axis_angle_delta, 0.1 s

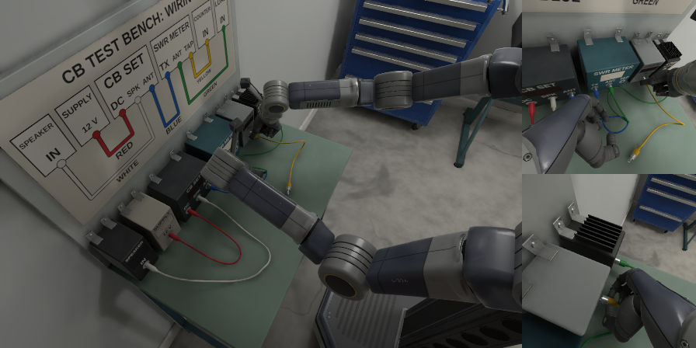R 675 -138 887, 37 37 -85, -1 -91 -40, 1, tips 14 35 106, 19 58 109, 6 45 63, -10 43 56, -22 42 51. L 578 35 950, -42 -58 -69, -88 8 47, 11, tips 17 -28 106, 18 -66 108, 6 -44 74, -10 -40 66, -22 -39 60. Base. Camera 326 457 1602, 29 -53 -80, -88 -47 -1

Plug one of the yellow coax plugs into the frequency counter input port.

right position: 0.1 0.1 0.0; rotation: -0.47 -0.51 0.72 0.1; gripper: 0.5; thumb: 0.0 -0.4 0.1; index: 0.0 0.2 -0.1; middle: 0.0 0.0 0.0; ring: 0.0 0.0 0.0; little: 0.0 0.0 0.0
left position: 0.0 0.0 0.0; gripper: 1.1; middle: 0.0 0.0 0.0; ring: 0.0 0.0 0.0; little: 0.0 0.0 0.0
